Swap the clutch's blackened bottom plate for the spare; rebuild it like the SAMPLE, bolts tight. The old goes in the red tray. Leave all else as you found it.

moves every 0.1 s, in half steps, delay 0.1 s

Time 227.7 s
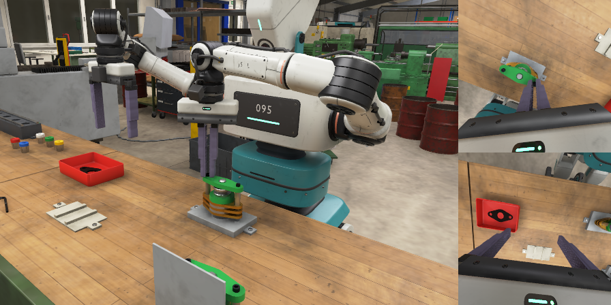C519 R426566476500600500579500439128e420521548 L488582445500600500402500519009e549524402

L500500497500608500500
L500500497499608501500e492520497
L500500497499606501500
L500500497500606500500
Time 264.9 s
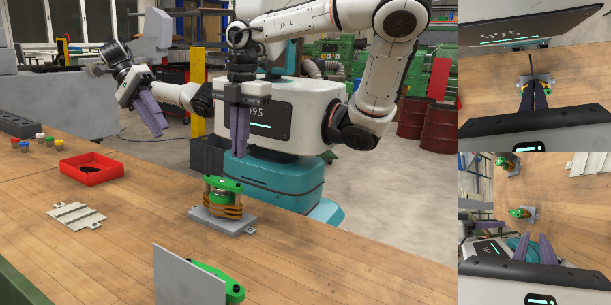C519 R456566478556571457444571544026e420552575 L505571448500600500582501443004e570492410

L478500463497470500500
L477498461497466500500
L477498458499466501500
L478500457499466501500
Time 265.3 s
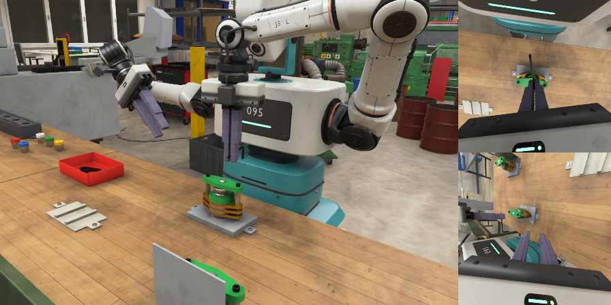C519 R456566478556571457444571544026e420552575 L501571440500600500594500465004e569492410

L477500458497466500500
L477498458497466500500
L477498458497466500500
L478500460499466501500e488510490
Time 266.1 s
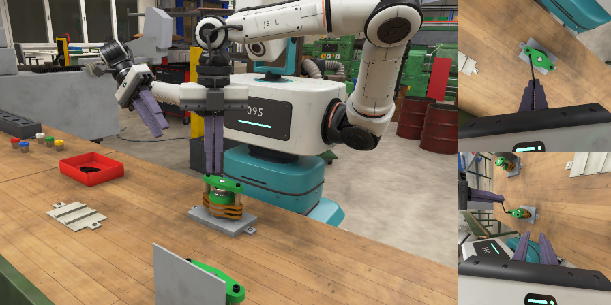C519 R456566478556571457444571544026e420552575 L492571423500600498599500512004e564494408

L499512499
L500504500
hold
hold
hold
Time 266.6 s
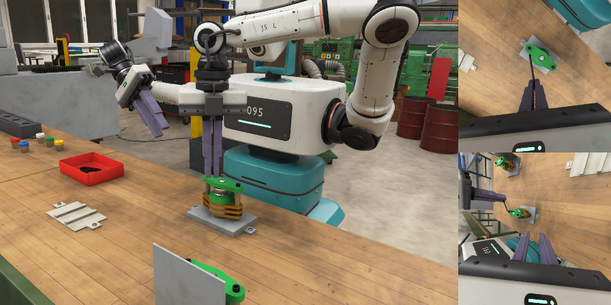C519 R456566478556571457444571544026e420552575 L491573422500600497599500514004e563494408

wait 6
L497504511503500500500
L495508521
L497508520
L500508511
L500506506
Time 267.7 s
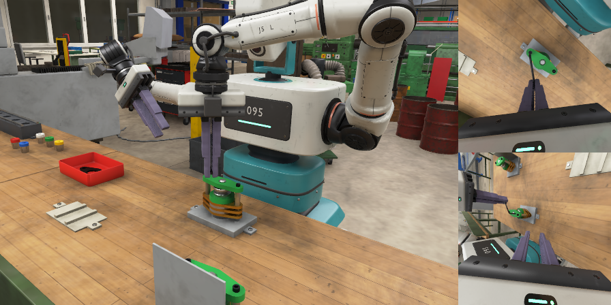C519 R456566478556571457444571544026e420552575 L491575425501600498599500514004e562494409

L499506501
hold
L500504500
hold
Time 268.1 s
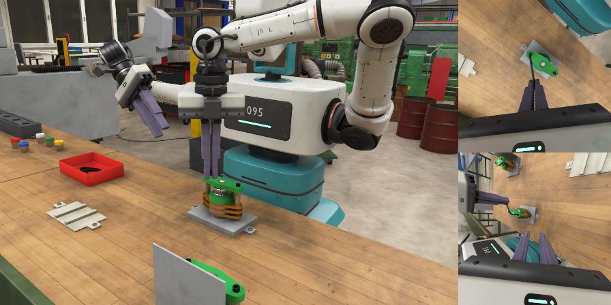C519 R456566478556571457444571544026e420552575 L490576426500600498599500514004e562494409

L500504500
L500506500
hold
L497506497499504501500
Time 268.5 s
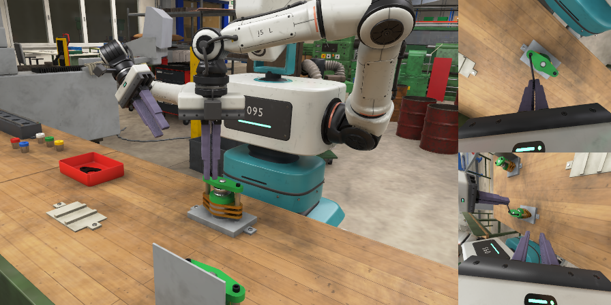C519 R456566478556571457444571544026e420552575 L490576426500600498599500514004e562495408

L494504497497510500500
L489504497499516499500
L484502498499522499500
L482502498499528501500
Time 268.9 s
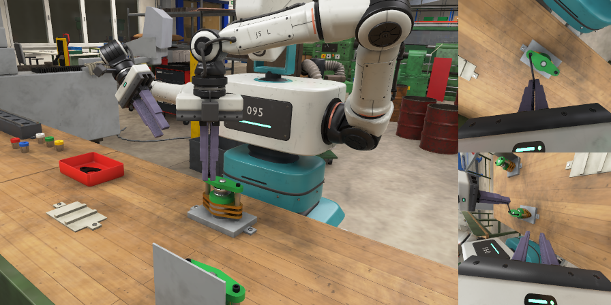C519 R456566478556571457444571544026e420552575 L489577426500600499600500507004e560496408

L480502499499532501500e483508500
L479502501499534501500
L477502502497534500500
L479502504497532500500
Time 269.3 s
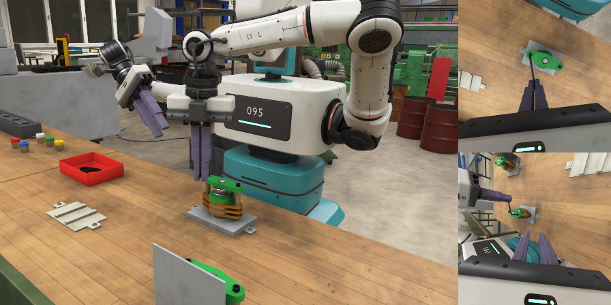C519 R456566478556571457444571544026e420552575 L485577426500600499599500484004e557498406

L477502505499532501500
L479500507500534503500
L479500507501532501500
L480500508500532500500e480506502
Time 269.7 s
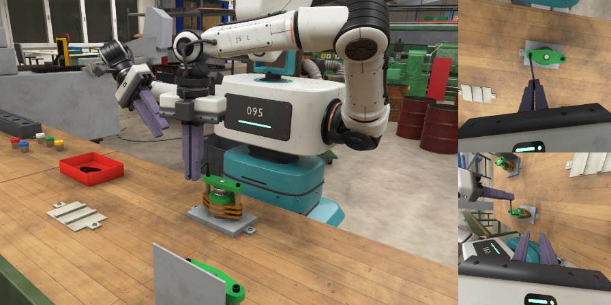C519 R456566478556571457444571544026e420552575 L480577428499600498592500460004e552501406

L479500509499534501500e482506504
L480500511500534503500e483508502
L480500511500534503500
L481502512499534501500
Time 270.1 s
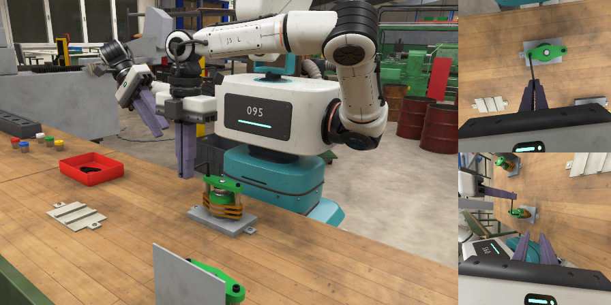C519 R456566478556571457444571544026e420552575 L476577430499600499579500439004e548503406

L484502512499530501500
L493502504500510503500
L502502493500488503500
L509504489500478500500
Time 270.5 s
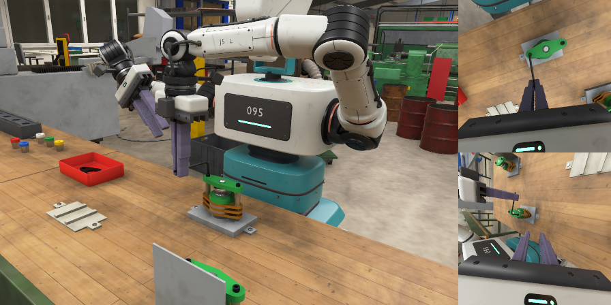C519 R456566478556571457444571544026e420552575 L474577432498600499567500426004e545505406

L509504489500480500500
L501502499499498501500
L491500508499516501500
L485502514499528501500
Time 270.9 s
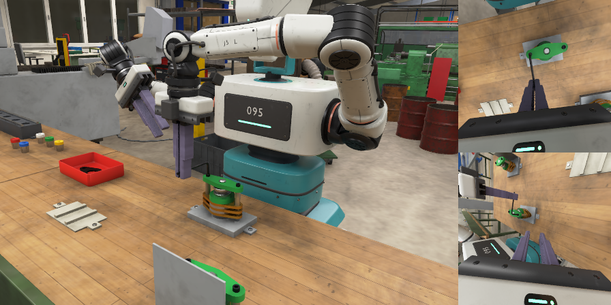C519 R456566478556571457444571544026e420552575 L475578431498600499574501433004e547504405

L484502518499534501500e483504508
L482502522500538500500e483504508
L484502524501538501500
L485502525501538501500
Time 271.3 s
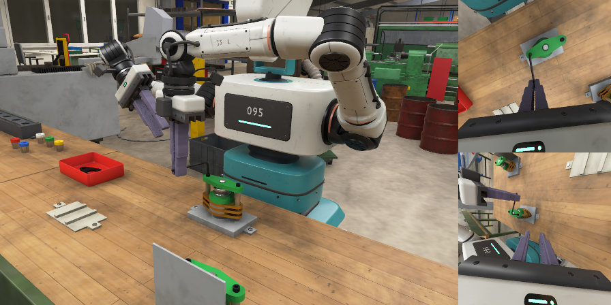C519 R456566478556571457444571544026e420552575 L472578434498600498556499417004e543505407

L487502527501538501500
L488502528501540501500
L489502529503540500500
L492502530503540500500
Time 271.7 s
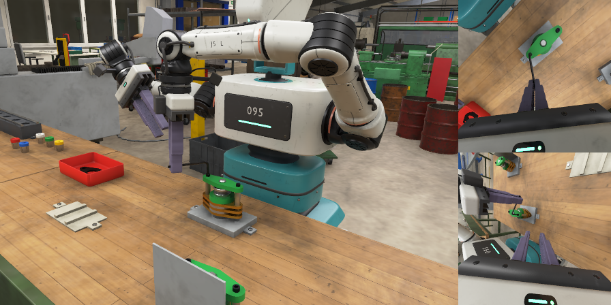C519 R456566478556571457444571544026e420552575 L470577439498600498532499405004e539508407

L495502532503540500500e489506505
L496502534503540500500
L498502532503536500500
L499502523503524500500
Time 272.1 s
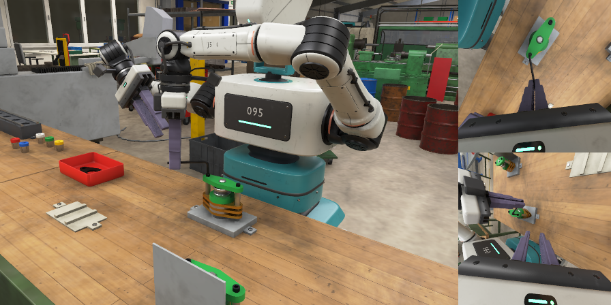C519 R456566478556571457444571544026e420552575 L469577444497600499504499400004e537509408

hold
L500502511
hold
L500502511503506500500
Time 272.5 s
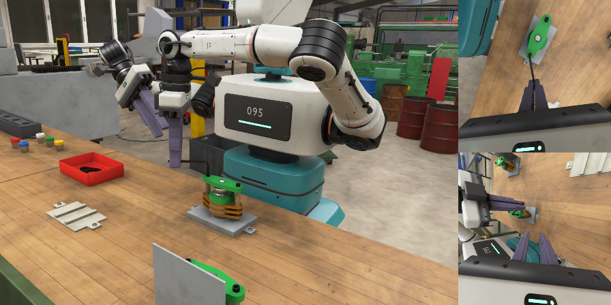C519 R456566478556571457444571544026e420552575 L469577446497600499495499400004e536510408

L501502518503516500500
L504502527501528499500
L505502531501534499500
L508502531503536497500
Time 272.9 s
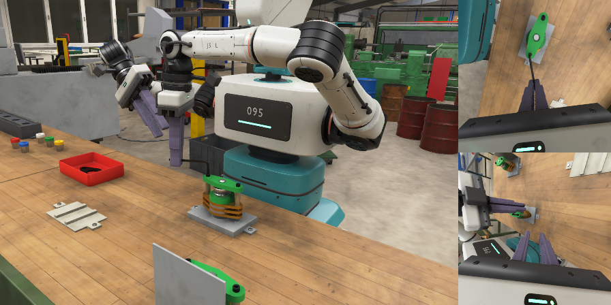C519 R456566478556571457444571544026e420552575 L469577448497600499483499402004e535510408

L509502533504536499500e493504501
L511502531503536497500
L513502531503536497500
L516504532503536497500
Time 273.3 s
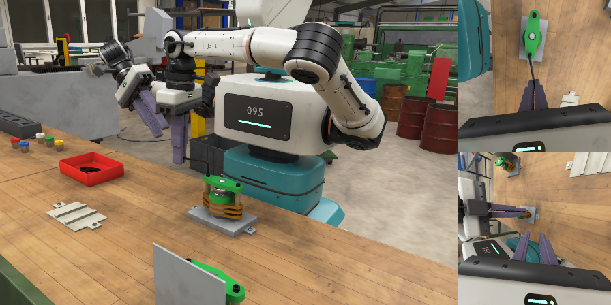C519 R456566478556571457444571544026e420552575 L471577452496600500460499408004e534511409

L518504530503536497500
L519504529503536497500
L522504529503536497500
L523504527503536497500
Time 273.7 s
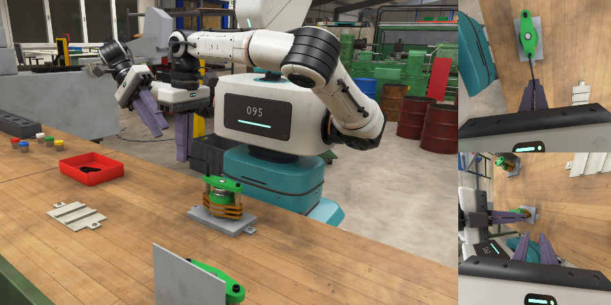C519 R456566478556571457444571544026e420552575 L473577456496600501439499420004e533512408

L525504526503536497500e499504499
L529504525502536496500
L531504523502536496500
L532504522502536496500
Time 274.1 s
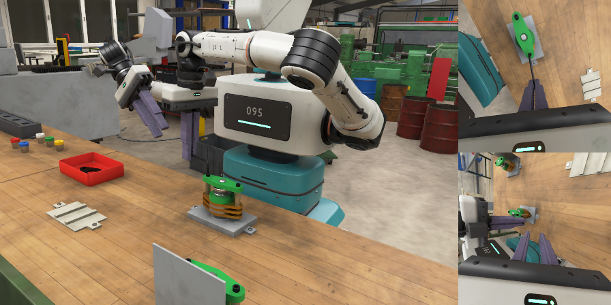C519 R456566478556571457444571544026e420552575 L476577459496600501422498437004e534513407

L533504521502536496500
L535504519502536493500
L536504515502536493500
L538504514500536494500
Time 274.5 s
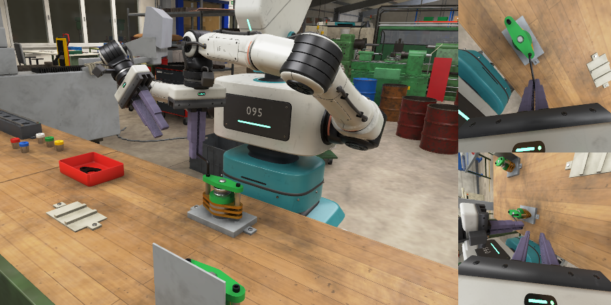C519 R456566478556571457444571544026e420552575 L480577462497600502410498457004e534515406

L539504512500536494500e504506493
L539504510500536494500
L542504507500536494500
L542504504500536494500
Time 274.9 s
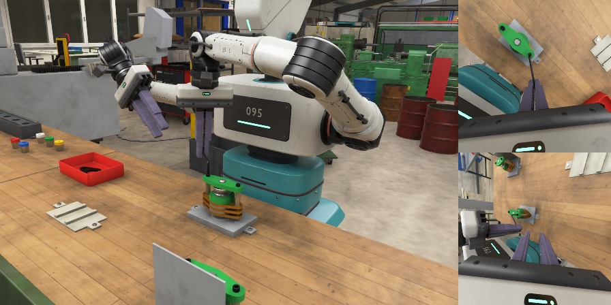C519 R456566478556571457444571544026e420552575 L484577463496600503402497479004e535516404

L538504502499528493500
L531504501499520493500
L528504501
L524504499499508493500
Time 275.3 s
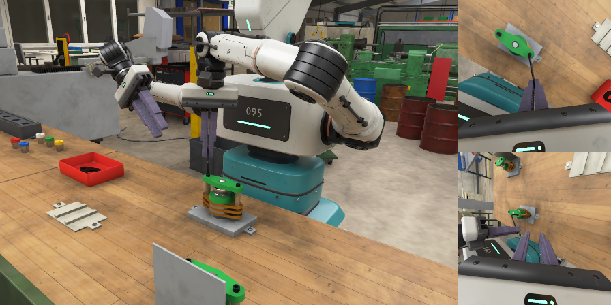C519 R456566478556571457444571544026e420552575 L487577464497600503400497495004e535518402

hold
hold
L516504499499502493500
L508504500499500493500
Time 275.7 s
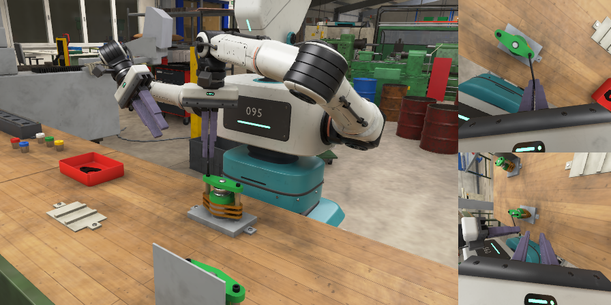C519 R456566478556571457444571544026e420552575 L487577464497600504400497495004e535518402

L503504500499498496500
L497502500500496497500
L494500500500492497500
L493498498499490499500
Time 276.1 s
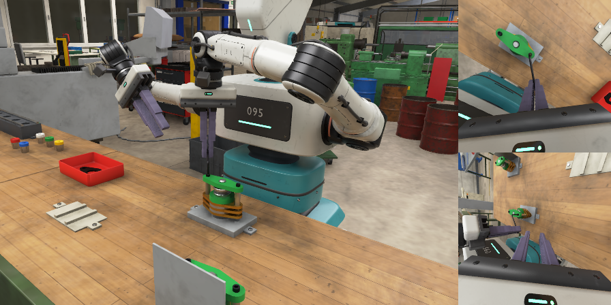C519 R456566478556571457444571544026e420552575 L486577464499600504400500491004e534518403

L492496500500490500500
L492492500500488500500
L493492498500490500500
L493492498500492500500
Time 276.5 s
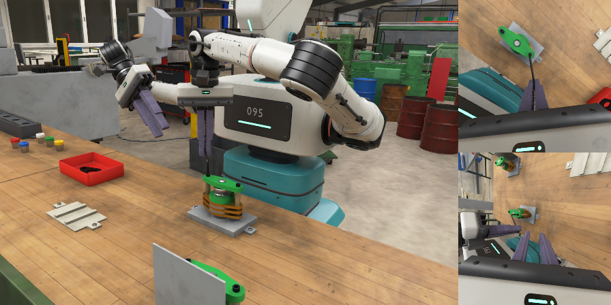C519 R456566478556571457444571544026e420552575 L485576464500600503401500483004e533518404

L496490498500492500500
L497486500500494500500e506484506
L499482501e506484506
L500480500
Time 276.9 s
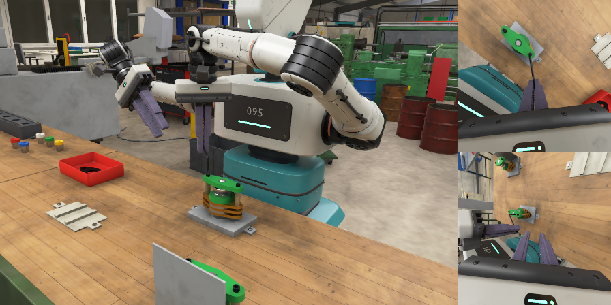C519 R456566478556571457444571544026e420552575 L484573463500600503402500479004e534516405

L500488500
hold
hold
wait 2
L500500500500464500500
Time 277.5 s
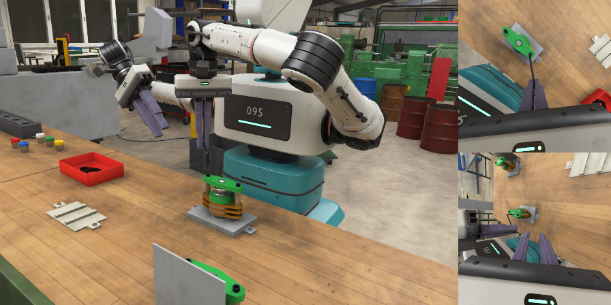C519 R456566478556571457444571544026e420552575 L484571463500600503402500479004e534514406

L500500500499428499500
L500500500500416497500e517470512
L499500499501416499500
L499498499501416499500
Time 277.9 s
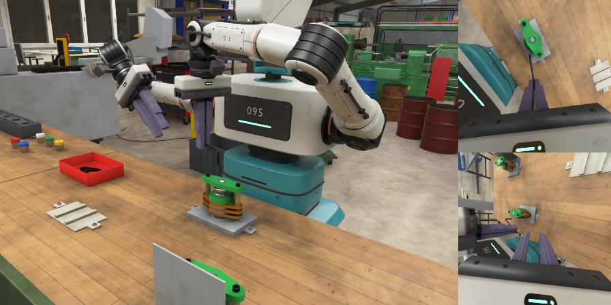C519 R456566478556571457444571544026e420552575 L484571463499600503420501440004e536510408

L500500500502416496500e517470515
L500500500500416497500
L500498500501422499500
L499496493506446500500
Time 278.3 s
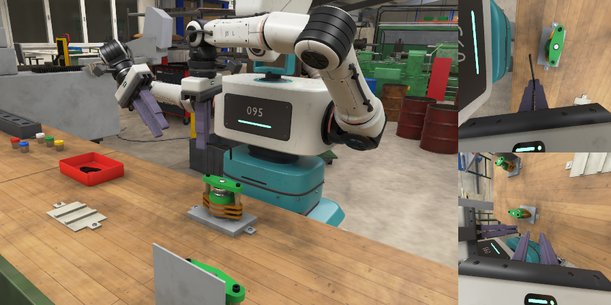C519 R456566478556571457444571543026e420552575 L484571463499600503471503404004e540504411

L498496483508472503500
L496492473511482506500e532504473
L495488466515478507500e542508463
L491484462520474509500e548514457
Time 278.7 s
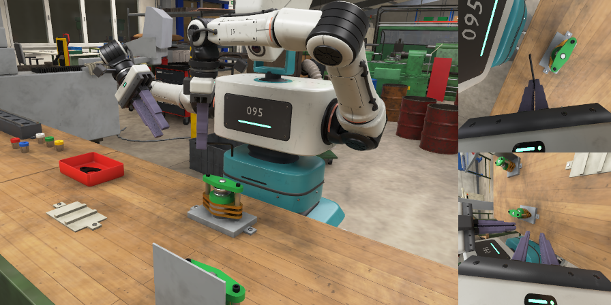C519 R456566478556571457444571544026e420552575 L483570460496600508500508400004e545503408

L491484459521474510500
L493484457521474510500
L493484457521472510500
L490484457520472509500
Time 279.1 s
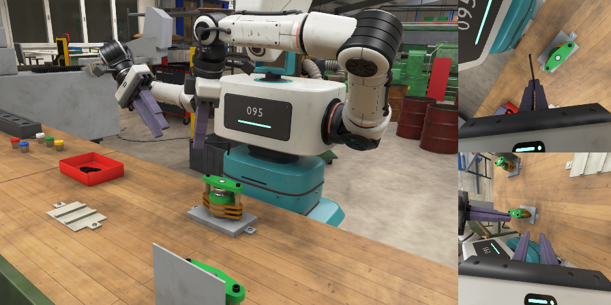C519 R456566478556571457444571543026e420552575 L481567451485596522518524405004e556507398

R500500497 L490482457520472509500
R506494486 L490482457521472510500
R515486469 L491484456521474510500e550520477
R524478447 L490482454520474509500
